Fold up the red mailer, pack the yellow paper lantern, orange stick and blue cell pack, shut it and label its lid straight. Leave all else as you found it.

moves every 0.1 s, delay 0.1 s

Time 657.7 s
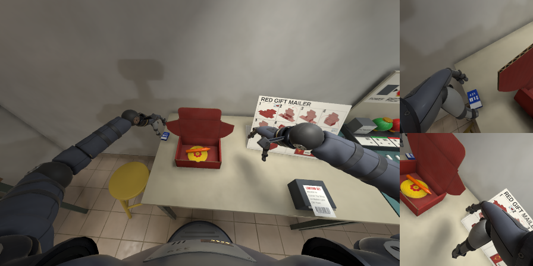C550 R558617336500600500480500598096t515488623i524604625m506606626r490540566l478539559e628577264 L442647386527596496485500401076t515499624i523408625m506408625r490460566l479461560e390593292 E500550

Ri500501500
L500504500500501500500
L501519501500504500500
L501532501500507500500
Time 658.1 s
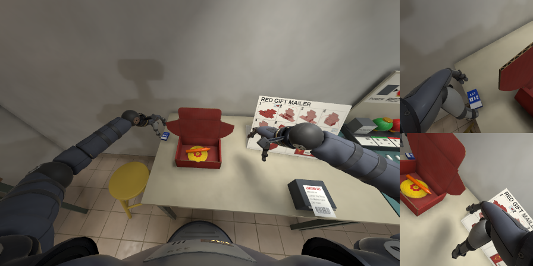C550 R558617336500600500481500598096t515487623i524606624m506606626r490540566l478539559e628577265 L442649387527596496483500401076t515499624i523408625m506408625r490460566l479461560e390594293 E500550

L501531501
L500522501500501500500
L500511500
hold
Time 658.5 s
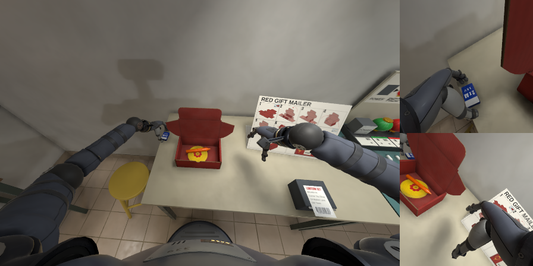C550 R558617336500600500481500598096t515487623i524606624m506606626r490540566l478539559e628577264 L442661387527596494478500402076t515499624i523408625m506408625r490460566l479461560e395598293 E500550

hold
Lt500493500i500506500m500506500
Lt500487500i500512500m500512500
Lt500487500i500512500m500512500
Lt500499500i500501500m500501500
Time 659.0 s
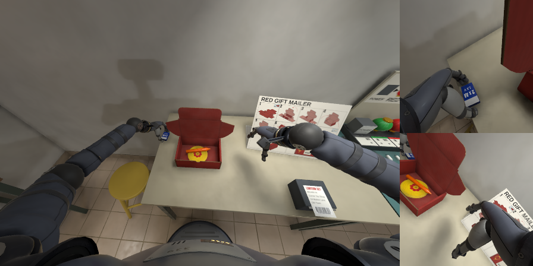C550 R558617336500600500481500598096t515487623i524606624m506606626r490540566l478539559e628577264 L442661387527596494478500402065t515493624i523413625m506413625r490460566l479461560e396598293 E500550

Lt500495500i500502500m500502500r500500499l500500499
Lt500490499i500504499m500504499r500500497l500500497
Lt501485499i500508500m500508499l501500497
Lr500500497
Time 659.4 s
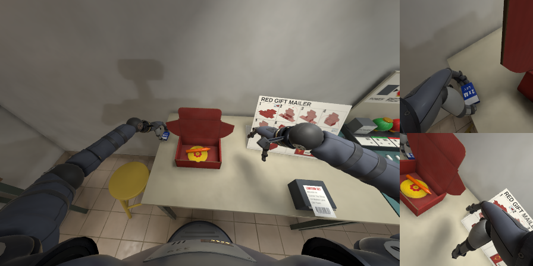C550 R558617336500600500481500598096t515487623i524606624m506606626r490540566l478539559e628577264 L442661387527596494478500402053t515486624i523418625m506418625r490460565l478461558e395598293 E500550

Lt501486499i499508500m500508499r500500497l501499498
Lt501486498i499508499m499509499l501499498
Lr500500497l500500498
Lt501485498m500508499r500500497l500500498
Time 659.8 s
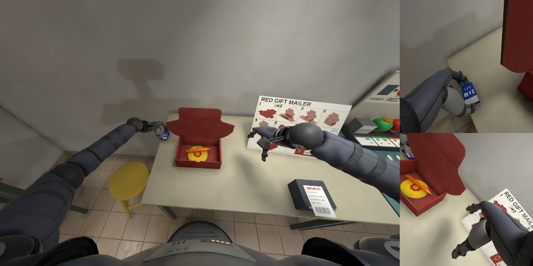C550 R558617336500600500481500598096t515487623i524606624m506606626r490540566l478539559e628577264 L442661387527596494478500402051t515486625i523420626m506420625r490460561l479460555e395598293 E500550

hold
Lr500499498l500499498
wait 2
Lr499499499l500499499
L500499499
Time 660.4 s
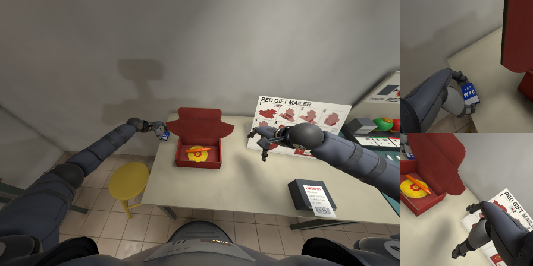C550 R558617336500600500481500598096t515487623i524606624m506606626r490540566l478539559e628577264 L442661387527596494478500402051t515486624i523420625m507420625r491459558l479459552e395598293 E500550

L500487499
L500472498r500499499l500499499
L499468488
L499473475
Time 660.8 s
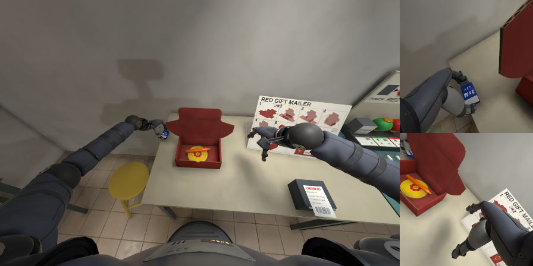C550 R558617336500600500481500598096t515487623i524606624m506606626r490540566l478539559e628577264 L442655386527596494478500402051t515486624i523420625m507420626r490458557l478458551e393596293 E500550

L498479464e471489477
L498482458500501500500
L501483457500504500500
L504484459500507500500
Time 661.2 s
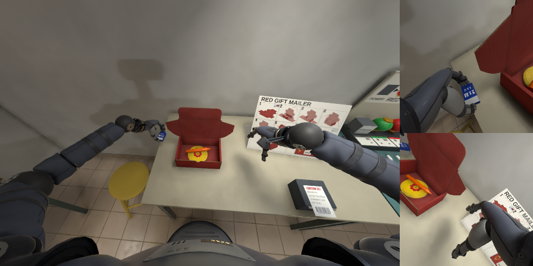C550 R558617336500600500481500598096t515487623i524606624m506606626r490540566l478539559e628577265 L442644372526596495478501402051t515486624i523420625m507420626r490458556l478458551e381591283 E500550

R501500500 L508485462501511501500
L512485465502515502500t500487498i500501500m500510497r500499499
L515486469503516503500
L517489475503516503500
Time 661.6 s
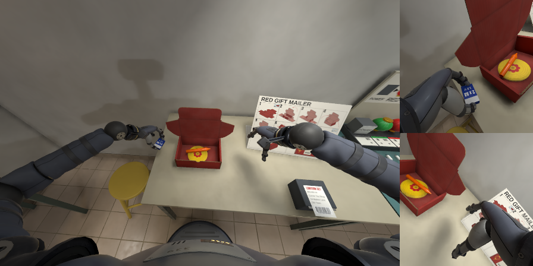C550 R558617336500600500481500598096t515487623i524606624m506606626r490540566l478539559e628577264 L445638355523597493463502407048t516484624i523424625m506418626r490458556l478458551e373586274 E500550

L520491481502517502500
L523492486502518502500
L528495491503518503500
L532497496503518503500
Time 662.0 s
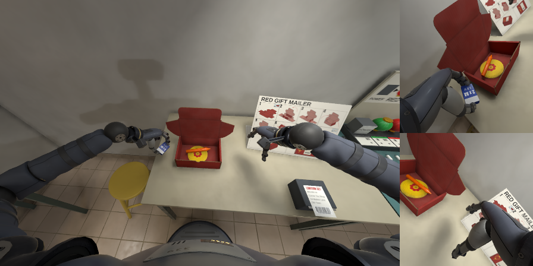C550 R558617336500600500481500598096t515487623i524606624m506606626r490540566l478539559e628577264 L453633346517598492440504420048t516484624i523424625m507418625r490457555l478458551e372585275 E500550

L534497500503518502500
L534498502503518502500
L534499502503517503500e522505527
L534500502503517503500
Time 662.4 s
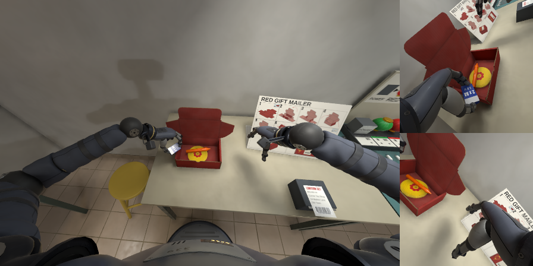C550 R558617336500600500481500598096t515487623i524606624m506606626r490540566l478539559e628577264 L468632345511599493420505440048t516484624i523424625m507418625r490457555l478458551e380589285 E500550

L534499502503517503500
L534499502503517502500
L534499502503517502500t499487498
L533499502503517503500
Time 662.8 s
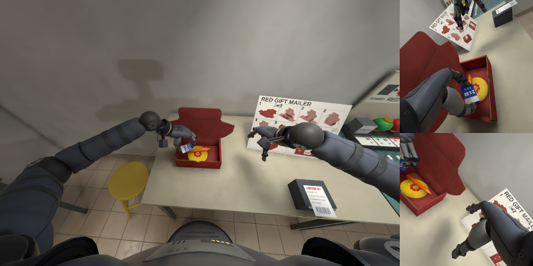C550 R558617336500600500481500598096t515487623i524606624m506606626r490540566l478539559e628577264 L483632346505600496407503463048t516484624i523424625m507418625r490457555l478458551e392590296 E500550

L531504502503515503500
L527509502503513502500
L516507500502508501500
L505502500501503500500
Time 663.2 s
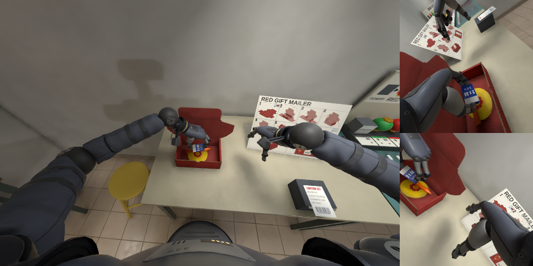C550 R558617336500600500481500598096t515487623i524606624m506606626r490540566l478539559e628577264 L496634347500600499401500486048t515484624i523424625m507418625r490457555l478458551e405592305 E500550

hold
hold
hold
hold
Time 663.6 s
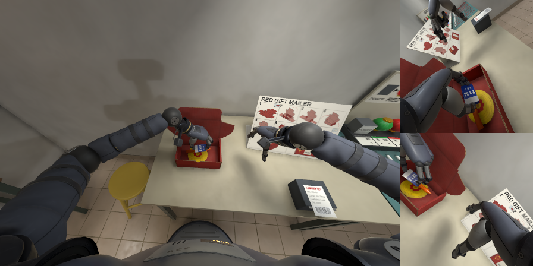C550 R558617336500600500481500598096t515487623i524606624m506606626r490540566l478539559e629577264 L498635347500600500401500489048t515484624i523424625m507418625r490457555l478458551e406592306 E500550

hold
hold
hold
hold
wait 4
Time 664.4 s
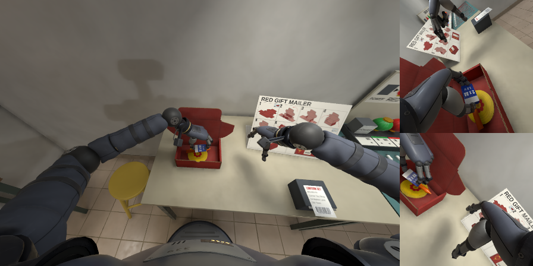C550 R558617336500600500481500598096t515487623i524606624m506606626r490540566l478539559e628577264 L497635347500600500401500489048t515484624i523424625m507418625r490457555l478458551e406592305 E500550

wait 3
L500518500
L500535500
L500538500
L500533500
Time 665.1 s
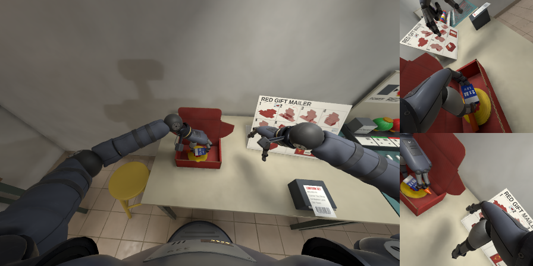C550 R558617336500600500481500598096t515487623i524606624m506606626r490540566l478539559e628577264 L497645347500600500401500489048t515484624i523424625m507418625r490457555l478458551e407595304 E500550

L500526500
L500518500t499490499i501501500m499509498
L500510499t500497500i500501500m500503500
Lt501500500i500499500m500499500
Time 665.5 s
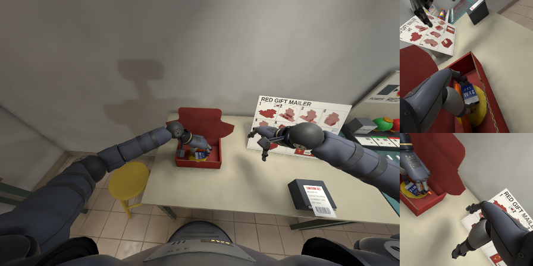C549 R558617336500600500481500598096t515487623i524606624m506606626r490540566l478539559e628577265 L498653348501600501401501489049t514485624i524424625m506419625r490457555l478458551e409599302 E500550

Lt501501500i500497501m501497501
Lt501502500i500495501m501495500
Lt500503500i500494501m500495500
Lt500508500i501487501m500494500r500502504l501502503
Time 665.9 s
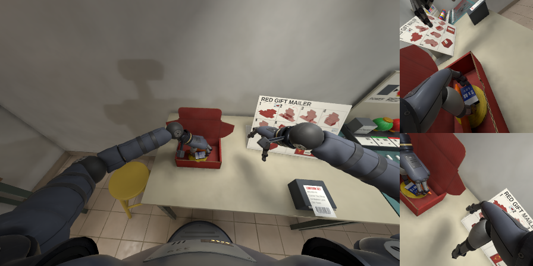C550 R558617336500600500481500598096t515487623i524606624m506606626r490540566l478539559e628577265 L498654348501600501401502489054t515488625i523423625m507415626r490457555l478458551e409600301 E500550

Lt500507500i501486500m500498500r500501503l501503504
L499504499t500504500i501488500r500502507l500502504
Li501494500m500501500r500501504
Li501500500l500500502
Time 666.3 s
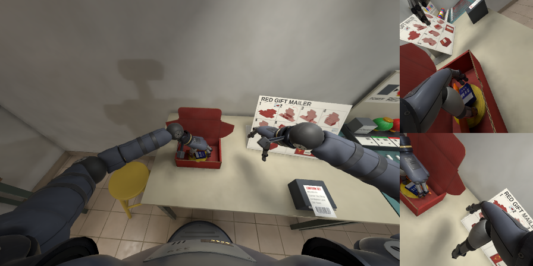C550 R558617336500600500481500598096t515487623i524606624m506606626r490540566l478539559e628577264 L497655347500600500401500489070t515494625i524408625m507412626r490459561l478460555e409600301 E500550

Li500504500r500500502
Li500505500r500500502l500500502
Lr500500502
Lr500500502l500500502
Lr500500502
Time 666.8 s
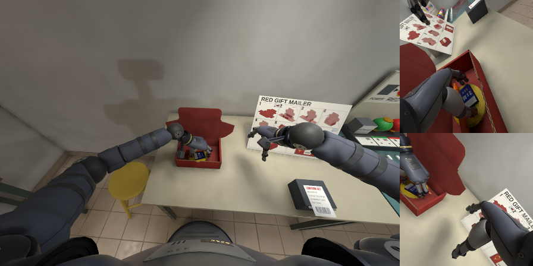C550 R558617336500600500481500598096t515487623i524606624m506606626r490540566l478539559e628577264 L497655347500600500401500489068t515494625i524412625m507412626r490460564l478460558e409600301 E500550

hold
Ll501500501
hold
L500489499
L500471499l500501501e493487506
L499460499e492482509
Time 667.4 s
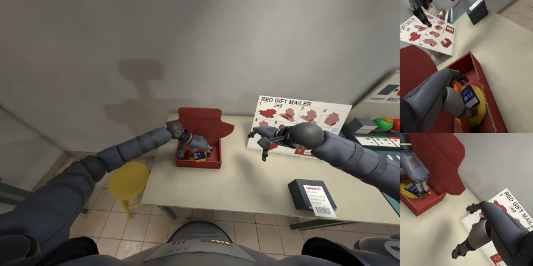C550 R558617336500600500481500598096t515487623i524606624m506606626r490540566l478539559e628577264 L498652347500600500401500489068t515494625i524412625m507412626r490460566l479460559e409599301 E500550

L499458498e493483508
L497461499499499500500e493485506
L493465500499497499500e490486503
L485473501498493497500
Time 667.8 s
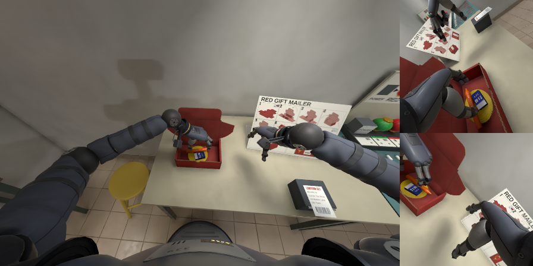C550 R558617336500600500481500598096t515487623i524606624m506606626r490540566l478539559e628577264 L496634346500600500401500488068t515494625i524412625m507412626r490460566l478461560e405592305 E500550

L474481502497489495500
L466487503496487494500
L463490503496485494500
L464491504496484494500
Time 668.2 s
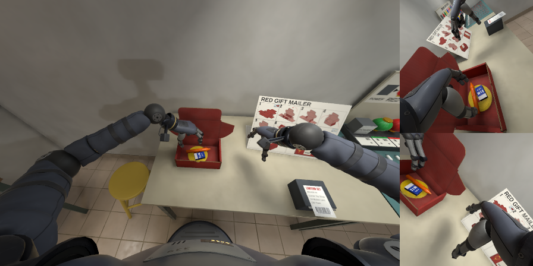C550 R558617336500600500481500598096t515487623i524606624m506606626r490540566l478539559e628577264 L485626347508600496405507470068t515494625i524412625m507412626r490460566l478461560e395589300 E500550

L464491504495485494500
L464491504495485493500
L464491503496484493500
L463492503496484494500
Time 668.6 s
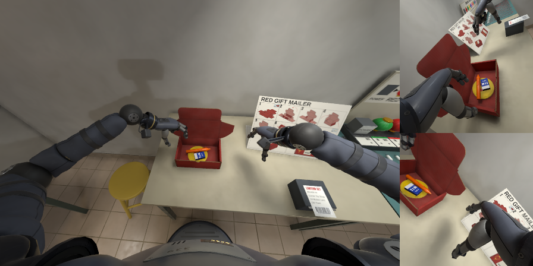C550 R558617336500600500481500598096t515487623i524606624m506606626r490540566l478539559e628577264 L469622349520598492416513448068t515494625i524412625m507412626r490460566l478461560e382587289 E500550

L463492503495485494500
L464491503495485494500
L464491504496485494500
L464491503496485494500
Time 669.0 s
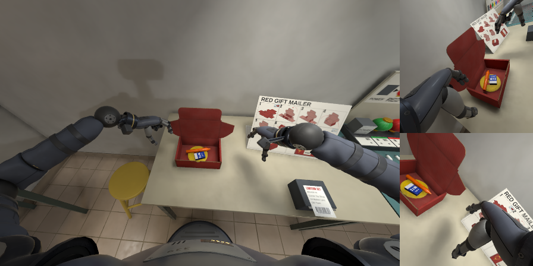C550 R558617336500600500481500598096t515487623i524606624m506606626r490540566l478539559e628577264 L453618350531595492432516428068t515494625i524412625m507412626r490460566l478461560e373582277 E500550

L463491503496484494500e484481478
L473494502497488495500
L489498501
hold
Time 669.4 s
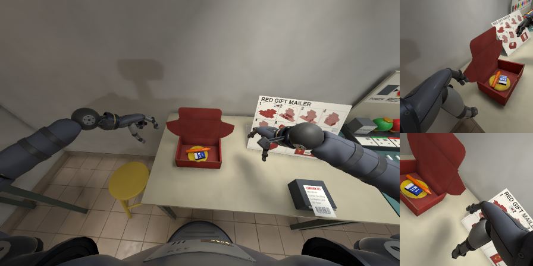C550 R558617336500600500481500598096t515487623i524606624m506606626r490540566l478539559e629577265 L440614352540592494449517416068t515494625i524412625m507412626r490460566l478461560e366575268 E500550

hold
hold
hold
hold
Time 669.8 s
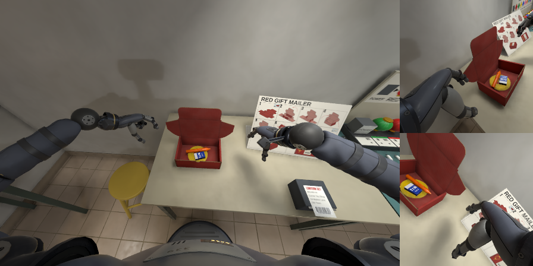C550 R558617336500600500481500598096t515487623i524606624m506606626r490540566l478539559e628577264 L440614352540592494449517416068t515494625i524412625m507412626r490460566l478461560e366575267 E500550

hold
hold
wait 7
R500502500 L500501500
R500507500e501506500 L500507500e500507500
